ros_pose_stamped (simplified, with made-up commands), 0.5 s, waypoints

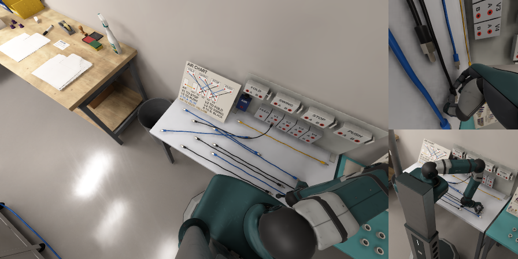R 377 -279 849, -1 -59 -81, 100 -2 0, 8, tips 17 30 106, 18 63 107, 7 44 74. Base. Camera -7 205 1846, 38 22 -90, 50 -86 0
pose: {position: {x: 0.3770, y: -0.2786, z: 0.8494}, orientation: {x: 0.680, y: 0.665, z: -0.220, w: 0.217}}
gripper: {position: 0.0079}
thumb: {thumb_x: 0.0169, thumb_y: 0.0303, thumb_z: 0.1057}
index: {index_x: 0.0179, index_y: 0.0627, index_z: 0.1066}
middle: {middle_x: 0.0065, middle_y: 0.0437, middle_z: 0.0738}
base: {forward: 0.0000, left: 0.0000, turn_left: 0.000}

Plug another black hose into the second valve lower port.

pose: {position: {x: 0.3764, y: -0.2774, z: 0.8478}, orientation: {x: 0.679, y: 0.665, z: -0.221, w: 0.217}}
gripper: {position: 0.0036}
thumb: {thumb_x: 0.0177, thumb_y: 0.0342, thumb_z: 0.1055}
index: {index_x: 0.0185, index_y: 0.0586, index_z: 0.1070}
middle: {middle_x: 0.0065, middle_y: 0.0441, middle_z: 0.0739}
base: {forward: 0.0001, left: 0.0000, turn_left: 0.000}
